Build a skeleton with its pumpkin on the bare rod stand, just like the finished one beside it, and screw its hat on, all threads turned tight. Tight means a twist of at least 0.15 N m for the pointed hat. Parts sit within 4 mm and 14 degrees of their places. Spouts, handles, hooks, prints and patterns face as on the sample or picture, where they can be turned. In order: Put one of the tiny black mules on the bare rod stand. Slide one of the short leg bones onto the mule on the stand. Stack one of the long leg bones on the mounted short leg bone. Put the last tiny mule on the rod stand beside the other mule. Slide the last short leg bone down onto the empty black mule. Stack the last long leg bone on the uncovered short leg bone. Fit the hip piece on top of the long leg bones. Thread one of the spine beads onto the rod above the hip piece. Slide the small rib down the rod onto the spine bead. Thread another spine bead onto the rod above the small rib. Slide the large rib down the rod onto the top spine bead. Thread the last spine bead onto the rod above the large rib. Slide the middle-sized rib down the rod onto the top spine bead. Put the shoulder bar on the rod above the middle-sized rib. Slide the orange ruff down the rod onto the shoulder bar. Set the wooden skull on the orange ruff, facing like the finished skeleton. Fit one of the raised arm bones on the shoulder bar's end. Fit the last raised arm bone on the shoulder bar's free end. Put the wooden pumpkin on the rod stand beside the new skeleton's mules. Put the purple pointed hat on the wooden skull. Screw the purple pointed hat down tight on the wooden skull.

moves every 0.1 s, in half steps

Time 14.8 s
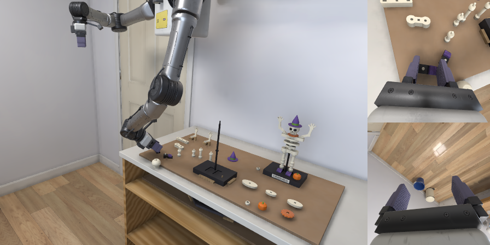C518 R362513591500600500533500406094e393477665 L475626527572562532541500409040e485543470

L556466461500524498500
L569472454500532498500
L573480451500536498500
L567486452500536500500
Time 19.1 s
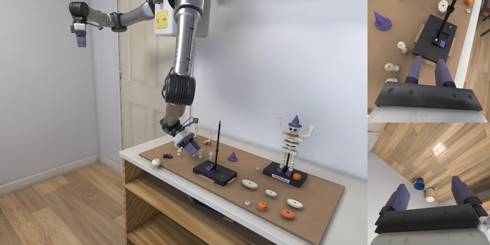C518 R362513591500600500533500406094e393477665 L519619502570562465455500411033e497539455

L458498569500466500500
L456512569500468500500
L454524570500468500500
L455528563500472500500e478516551
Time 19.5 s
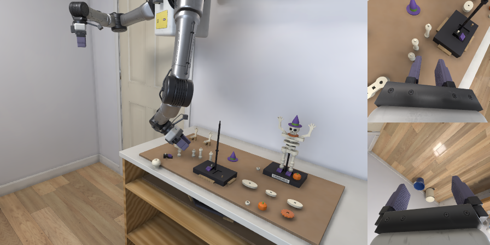C518 R362513591500600500533500406094e393477665 L508620518577562486482500402033e495543463

L465522548500482500500
L475514529500490500500
L491506513
L498502502
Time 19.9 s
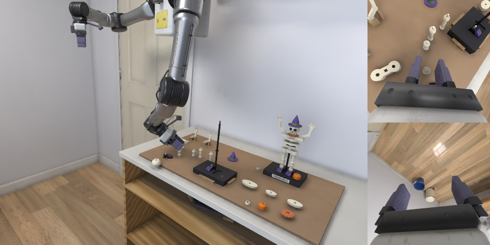C518 R362513591500600500533500406094e393477665 L503624526579561493491500400033e492544470

hold
hold
L500514500
L500528500
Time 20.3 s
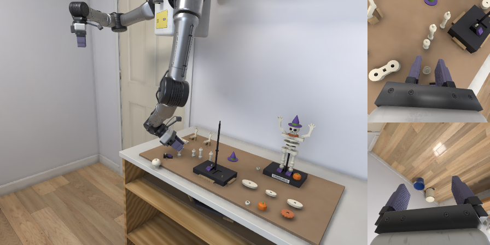C518 R362513590500600500533500406094e393477665 L503626526579561493491500400033e491545471

L500532502
L500532500
L500526498
L500518500
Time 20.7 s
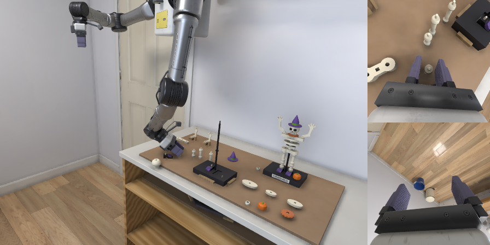C518 R362513591500600500533500406094e393477665 L503632525579561493491500400033e491546476

L500510500
hold
hold
L500498500500500500467
hold
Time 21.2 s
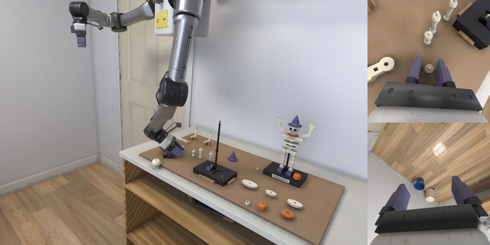C518 R362513591500600500533500406094e393477665 L503633526579561493491500400033e491546477

hold
hold
hold
hold
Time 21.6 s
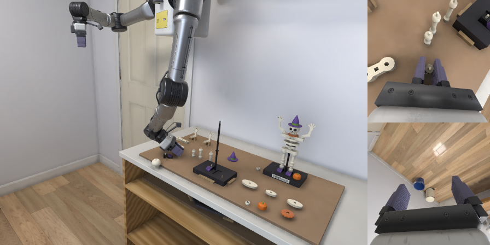C518 R362513591500600500533500406094e393477665 L503632526579561493491500400018e491546477

hold
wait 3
L500484498
L504466496500502500500
L514462482500506500500
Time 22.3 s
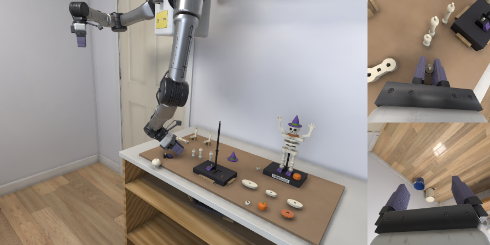C518 R362513591500600500533500406094e393477665 L503630525579561493491500400017e491545474

L531466468500512500500
L550476446500520500500
L564482428500528498500e522484447
L571486419500532498500e520482447
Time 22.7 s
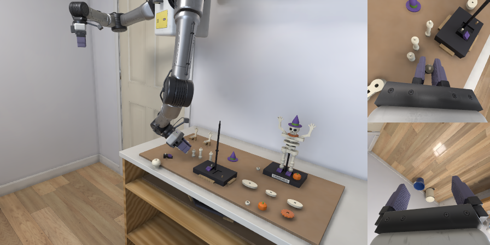C518 R362513591500600500533500406094e393477665 L513623514577561482476500403017e496542463

L571484415500534500500
L571480417500534500500
L569478420500534500500
L564486426500528498500
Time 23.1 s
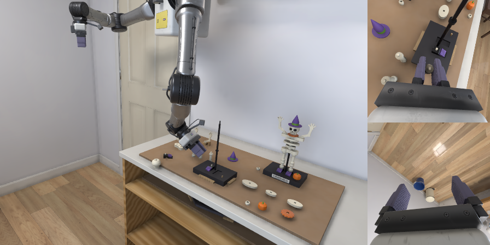C518 R362513591500600500533500406094e393477665 L527620499571562465455500411017e502537452

L557496437498520498500
L541510457500514500500
L526520477500508500500
L511516491
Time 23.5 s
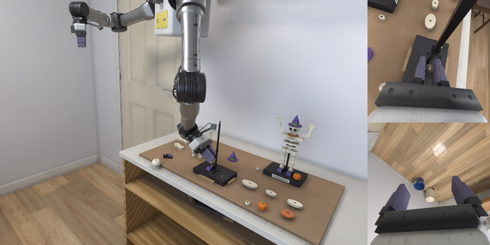C518 R362513591500600500533500406094e393477665 L538621486565561455443500418017e507536449

hold
L500500500
hold
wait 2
L500502500
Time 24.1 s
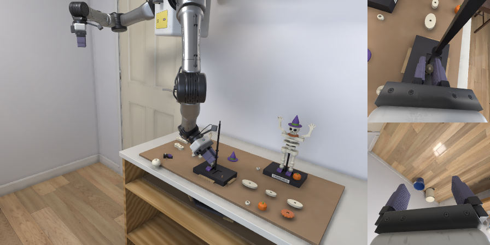C518 R362513591500600500533500406094e393477665 L539621486565561455443500418017e507536449

L500508500
L500510500
L500512500e491504507
L500510500
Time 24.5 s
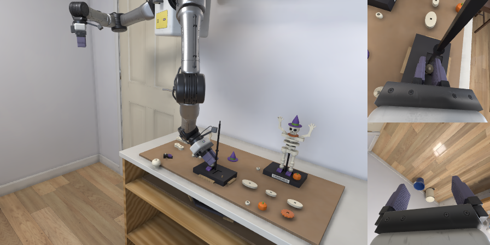C518 R362513591500600500533500406094e393477665 L539623486565561455443501418017e506536450

L498506500
hold
hold
L500500500500500500511
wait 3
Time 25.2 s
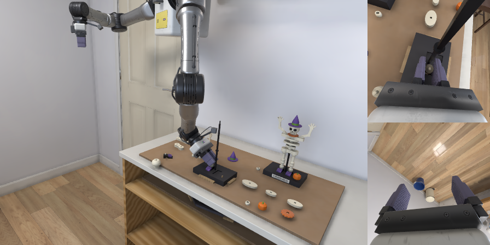C518 R362513591500600500533500406094e393477665 L538624486565561455443500418017e506537451

hold
hold
L498498502
L487488510
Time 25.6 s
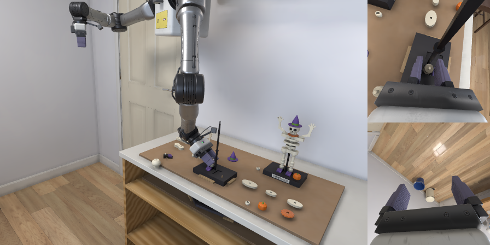C518 R362513591500600500533500406094e393477665 L538623487565561455443500418028e506537451

L478476519
L481466530500498500500
L497460541500496500504
L520452556500494500500
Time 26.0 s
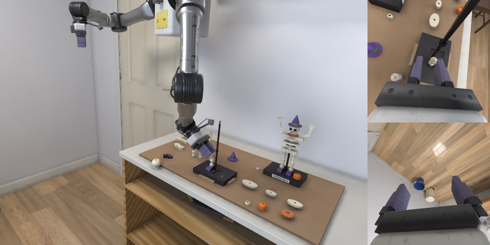C518 R362513591500600500533500406094e393477665 L535616494566561456444500417028e504536450

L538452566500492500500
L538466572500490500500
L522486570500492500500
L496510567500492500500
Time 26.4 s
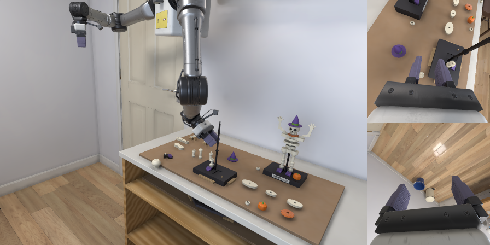C518 R362513591500600500533500406094e393477665 L542610507568561460449500414032e509539456

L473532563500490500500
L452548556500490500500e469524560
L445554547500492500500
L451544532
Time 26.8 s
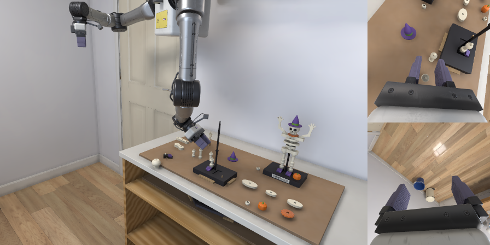C518 R362513591500600500533500406094e393477665 L531620521571561465455500411032e504545469

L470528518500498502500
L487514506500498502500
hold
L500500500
